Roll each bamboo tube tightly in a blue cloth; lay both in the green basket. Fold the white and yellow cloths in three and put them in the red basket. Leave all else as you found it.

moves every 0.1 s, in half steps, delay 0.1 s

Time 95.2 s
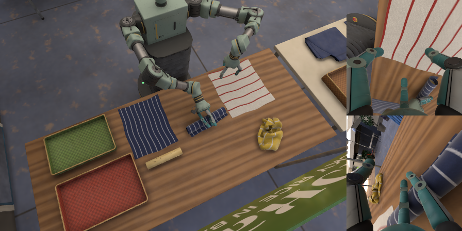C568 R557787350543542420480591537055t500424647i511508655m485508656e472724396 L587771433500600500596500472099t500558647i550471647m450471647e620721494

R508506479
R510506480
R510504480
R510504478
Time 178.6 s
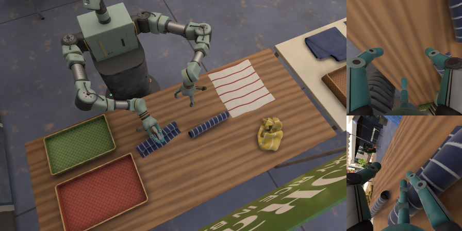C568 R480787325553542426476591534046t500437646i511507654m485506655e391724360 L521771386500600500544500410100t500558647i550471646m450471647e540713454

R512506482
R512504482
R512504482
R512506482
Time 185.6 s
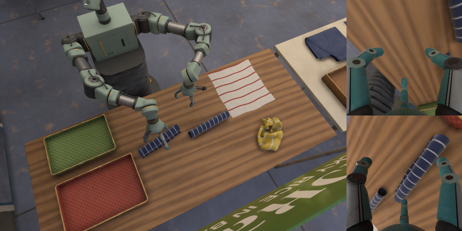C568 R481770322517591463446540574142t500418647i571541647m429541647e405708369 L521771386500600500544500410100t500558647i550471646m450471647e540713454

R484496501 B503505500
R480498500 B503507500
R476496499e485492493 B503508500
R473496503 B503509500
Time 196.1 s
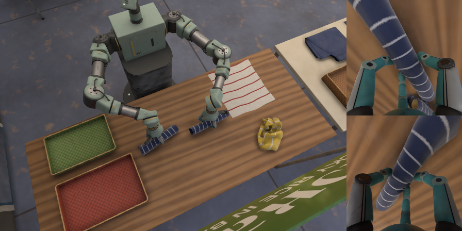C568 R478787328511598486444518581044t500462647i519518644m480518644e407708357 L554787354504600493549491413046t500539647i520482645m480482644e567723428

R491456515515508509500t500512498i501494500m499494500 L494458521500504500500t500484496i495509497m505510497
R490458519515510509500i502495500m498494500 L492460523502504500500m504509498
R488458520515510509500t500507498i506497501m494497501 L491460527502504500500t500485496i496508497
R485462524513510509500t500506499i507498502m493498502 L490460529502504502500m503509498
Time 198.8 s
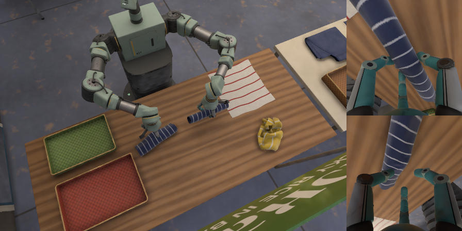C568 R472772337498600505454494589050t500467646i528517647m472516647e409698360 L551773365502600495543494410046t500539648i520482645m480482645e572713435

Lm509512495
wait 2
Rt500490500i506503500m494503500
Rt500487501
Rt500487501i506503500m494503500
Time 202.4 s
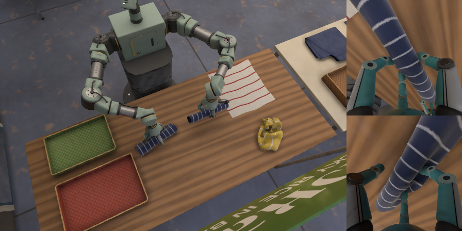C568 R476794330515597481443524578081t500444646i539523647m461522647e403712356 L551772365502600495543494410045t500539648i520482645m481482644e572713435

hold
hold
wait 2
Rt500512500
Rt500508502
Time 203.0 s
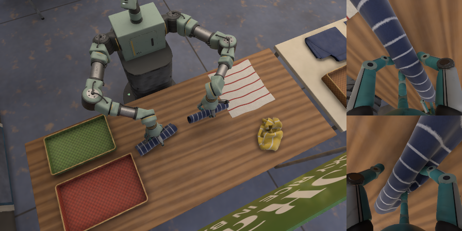C568 R476795329515597481443524578081t500444646i539523647m461523647e403713356 L551773365502600495543494410045t500539648i520482645m481482644e572713435

hold
Rt500505502
Rt500507501
Rt500508501
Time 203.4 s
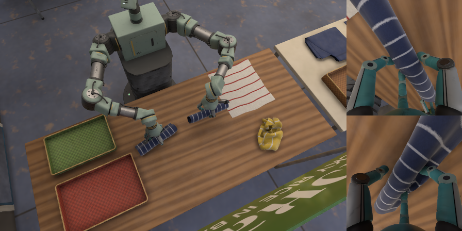C568 R476795329515597481443524578074t500454649i539523647m461523647e403713356 L551772365502600495543494410045t500539648i520482645m481482644e572713435

Rt500508501
Rt500509500
Rt500509500
Rt500510499
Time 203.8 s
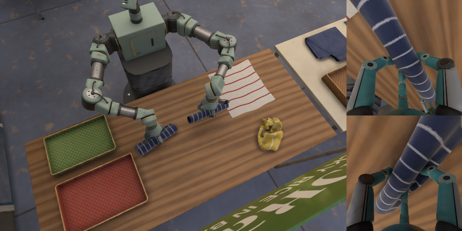C568 R476795329515597481443524578069t500463650i539523647m461523647e403713356 L551772365502600495543494410045t500539648i520482645m481482644e572713435

Rt500510499
Rt500511498
Rt500511498
Rt500511498
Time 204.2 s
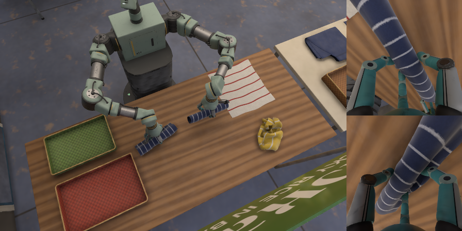C568 R477795329515597481443524578068t500466650i539525647m461525647e403713356 L551773365502600495543495410045t500539648i520482645m481482644e572713435

Rt500511498
Rt500511498
Rt500511498
Rt500512498
hold
Rt500512497
Rt500513497
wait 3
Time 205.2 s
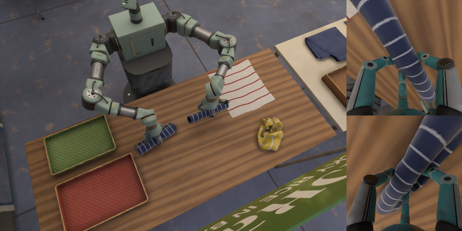C568 R477795329515597481443524578068t500469651i539528647m461527647e403713356 L551773365502600495543494410045t500539648i520482645m481482644e572713435

Rt500513497
hold
Rt500509499
Rt500510499
Rt500511498
Rt500512497
Rt500513497
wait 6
R498494502
R498490502
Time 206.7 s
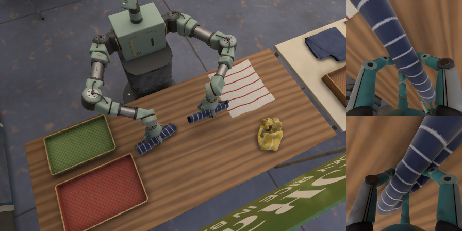C568 R476794329515597481443524578068t500469652i539528647m461527647e403713356 L551773365502600495543494410045t500539648i520482645m481482644e572713435

R498484502
R500478502
R500472502t500513497
R499468504
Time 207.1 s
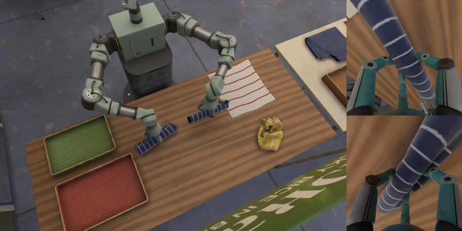C568 R476793329515597481443524578069t500470651i539529647m461528647e403712356 L551773365502600495543495410045t500539648i520482645m481482644e572713435

R499466504502502502500
R499464504t500513497
R499464504505504505500
R497466504
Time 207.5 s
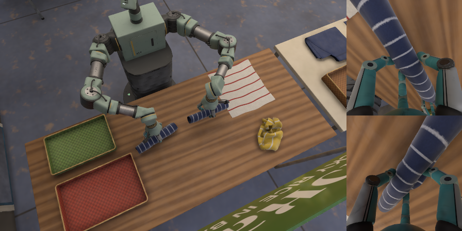C568 R476788330514597481443523579069t500470652i539529647m461529647e403710357 L551772365502600495543494410045t500539648i520482645m481482644e572713435

R499468506505504505500
R497468507506504503500t500514496
R498470510507504505500
R496470509
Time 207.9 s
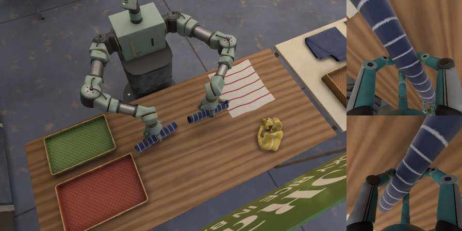C568 R476784330511598484444519581069t500471652i539529647m461529647e404707357 L551773365502600495543495410045t500539648i520482645m481482644e572713435

R497470507505502505500
R497472507506502503500
R497476507
R497482507504502503500
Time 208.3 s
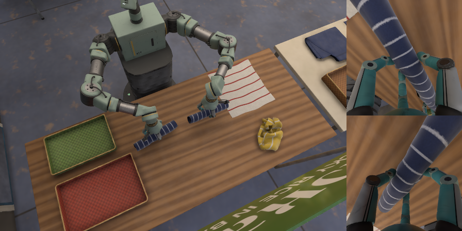C568 R476780331508599487445515582069t500471652i539529647m461529647e405704358 L551773365502600495543495410045t500539648i520482645m481482644e572713435

hold
hold
hold
hold
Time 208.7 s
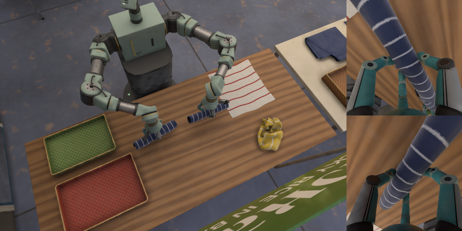C568 R476779332507599488445514583069t500471652i539529647m460529647e405703358 L551773365502600495543495410045t500539648i520482645m481482644e572713435

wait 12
R501492506502502500500 L500494510
R502488511 L500492520
R507484516504504501500 L502490531
R508482520504504501500 L502490541
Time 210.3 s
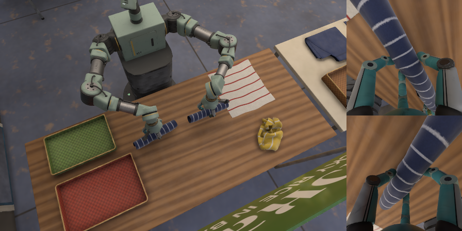C568 R476779332507599489446513583069t500471652i539529647m460529647e406702358 L551772366502600495543494410045t500539648i520482645m481482644e573713436

R512480523506506503500 L503488547500502500500
R512478525507506503500 L502488551
R514478525507506503500 L504488554
R513478527507506503500 L504488556
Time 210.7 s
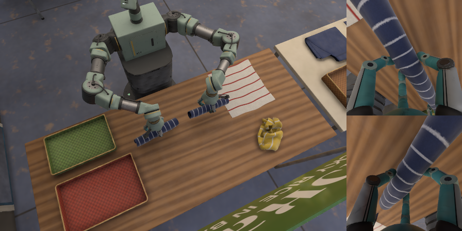C568 R478776335505600492448510585069t500471652i539529647m460529647e408701359 L552771373502600495542494410045t500539648i520482645m481482644e576713441

R513478527507506503500 L504488556502500500500
R513476527507506503500 L504488556
R511478527507506503500 L504488556
R512478525507506503500 L504488556502502500500
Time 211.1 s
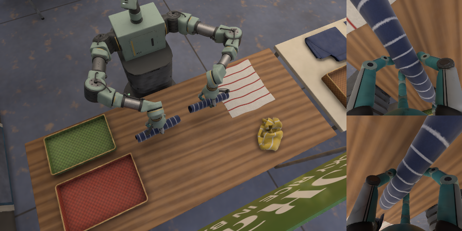C568 R480774339503600495451506587069t500471652i539529647m460529647e411698360 L553770380502600495542495410045t500539648i520482645m481482644e580712448

R512478525507508503500e529486510 L504488556
R514476525507506503500e528482511 L502488553
R514476525507506503500e529486510 L502488553
R514478525507506503500e527490509 L504486554
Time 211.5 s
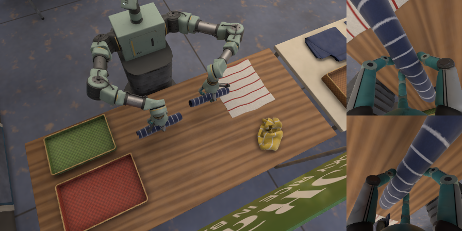C568 R482771343501600500454501589069t500471652i539529647m460529647e415696361 L554769390502600496542496409045t500539648i520482645m481482644e583712455

R511478527507506503500 L504486556
R511478527506506503500 L504488556502502500500
R510478524506506503500 L502488551
R510480522506506503500 L502488545
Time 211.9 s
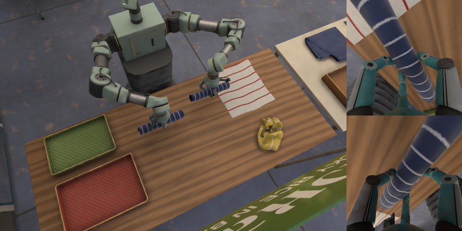C568 R485768347499600503457496590069t500471652i539529647m460529647e418693363 L555768398502600496541496409045t500539648i520482645m481482644e586712462

R507484518 L501490537
R504486513504504501500 L499492528
R500490508502502500500 L499494518
hold
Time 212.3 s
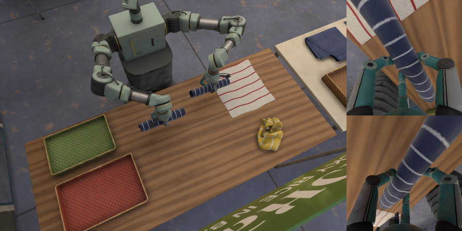C568 R486766350498600506459494591069t500471652i539529647m460529647e420692364 L555767404501600497541496409045t500539648i520482645m481482644e588711467

L497494506
hold
hold
hold
hold
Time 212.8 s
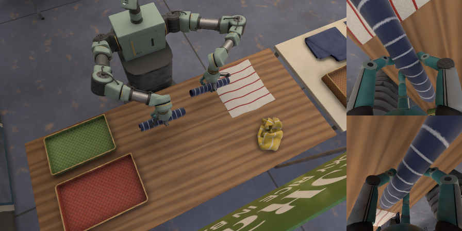C568 R486766350497600506460493591069t500471652i539529647m460529647e421692364 L555767405501600497541497409045t500539648i520482645m481482644e588711468

hold
R496496501
hold
hold
L496494501
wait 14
B500499500
B500497500
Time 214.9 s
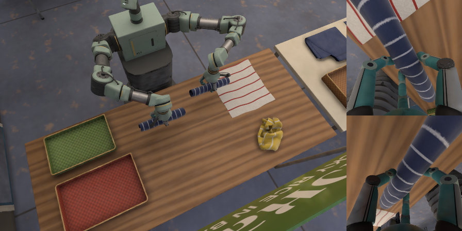C568 R486766350497600506460493591069t500471652i539529647m460529647e420692364 L555767405501600497541497409045t500539648i520482645m481482644e588711468

B500495500
B500494500
B500492500
B500491500
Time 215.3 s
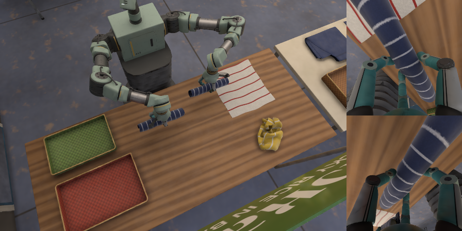C568 R484766349497600506460493591069t500471652i539529647m460529647e419692363 L553767404501600497541497409045t500539648i520482645m481482644e587711467

B500490500
B500490500
B500489500
B500489501
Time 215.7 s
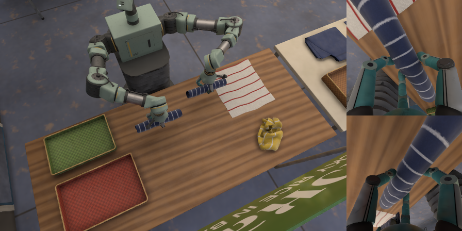C568 R481766347497600506460493591069t500471652i539529647m460529647e415692362 L550767402501600497541497409045t500539648i520482645m481482644e583711466

B500489501
B500489500
B500489500
B500490500
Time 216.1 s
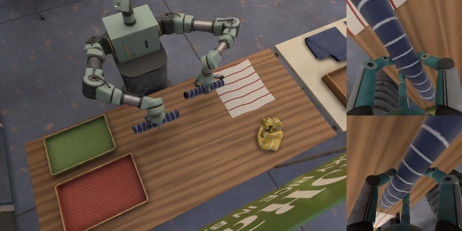C568 R477766346497600506459493591069t500471652i539529647m460529647e412692360 L546767401501600497541497409045t500539648i520482645m481482644e579711464

B500492500
B500493500
B500494500
hold
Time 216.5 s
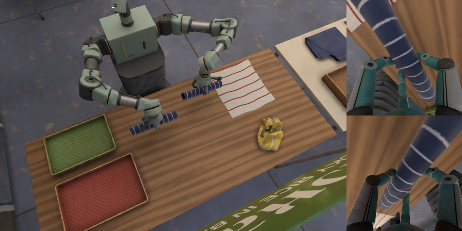C568 R474766344497600506459493591069t500471652i539529647m460529647e409692359 L543767399501600497541497409045t500539648i520482645m481482644e576711463

B500498500
hold
B500498500
B500497500
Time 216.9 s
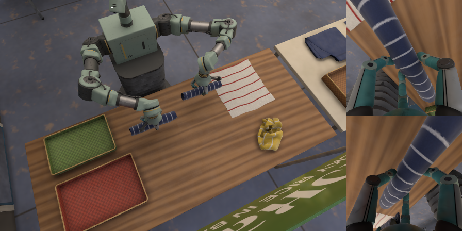C568 R473766344497600506459493591069t500471652i539529647m460529647e408692358 L542767399501600497541497409045t500539648i520482645m481482644e575711462

B500495500
B500494500
B500492500
B500491500
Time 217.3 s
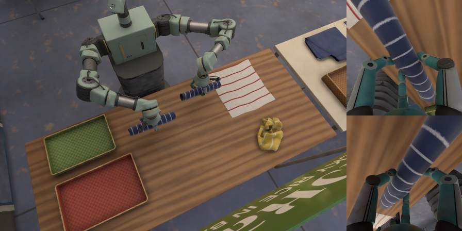C568 R471766343497600506459493591069t500471652i539529647m460529647e406692357 L540767398501600497541497409045t500539648i519482645m481482644e573711462

B500490500
B499490500
B499489500
B500489500
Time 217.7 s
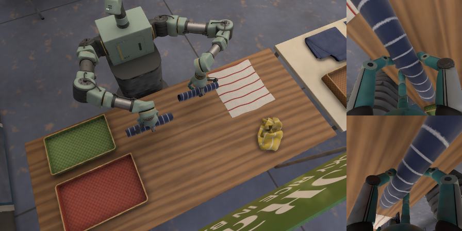C568 R468766342497600506459493591069t500471652i539529647m460529647e402692356 L536767397501600497541497409045t500539648i519482645m481482644e570711460

B500489500
B500489501
Rt500512497 B500490501
R495498503t500509498 B500491500
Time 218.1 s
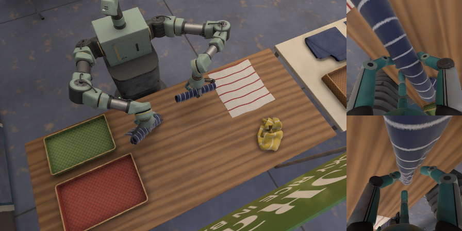C568 R464765340498600506459493591056t500483648i539524647m461523647e399691354 L533767395501600497541497409045t500539648i519482645m481482644e566711459

Rt500509498 B500492500
R498498502t500508497 B500502500
hold
hold
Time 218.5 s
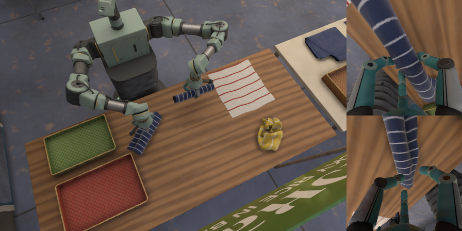C568 R461766339498600506459493591049t500493646i539523647m461523647e396691353 L530767394502600497541497409045t500539648i519482645m481482644e564711458

hold
hold
hold
hold
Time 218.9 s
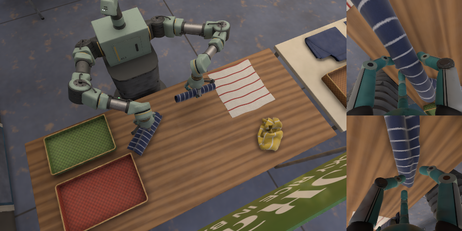C568 R464765340497600506459493591047t500495645i539523647m461523647e397692354 L532767395501600497541497409045t500539648i519482645m481482644e565711458

hold
hold
hold
hold
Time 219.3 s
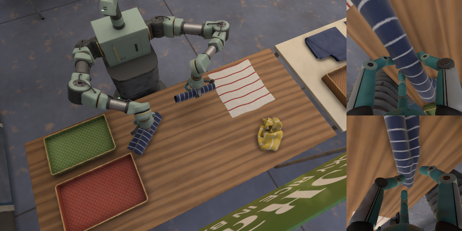C568 R463765340497600506459493591047t500495645i539523647m461523647e397691354 L532767395501600497541497409045t500539648i519482645m481482644e565711458

hold
hold
hold
hold
Rt500485502i489493500m511494500
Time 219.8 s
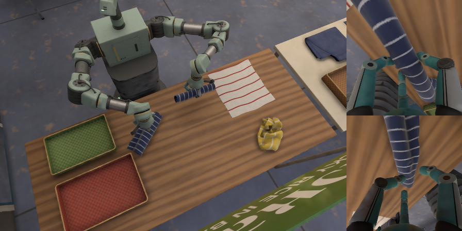C568 R463765340497600506459493591047t500495645i539523647m461523647e397691354 L532767395501600497541497409045t500539648i519482645m481482644e565711458

Rt500469502i496498500m504498500
Rt500465502i505503500m495503500
Rt500467501i516509500m484509500
Rt500468500i522512500m478512500
